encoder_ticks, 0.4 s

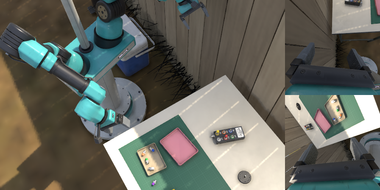R joints -2 14 117 -3 20 -134, 573 -286 236, 48 30 -82, -59 -59 -56, 94. L joints -1 -2 132 -66 14 -159, 523 331 336, 68 -4 -73, -40 -85 -34, 94. Camera 1122 -541 1585, -37 29 -88, 74 67 -10
2026,2203,3380,2019,2281,525,94,2037,2022,3551,1298,2212,233,94

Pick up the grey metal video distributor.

1997,2291,3310,2105,2248,909,94,2038,2022,3551,1299,2211,232,94
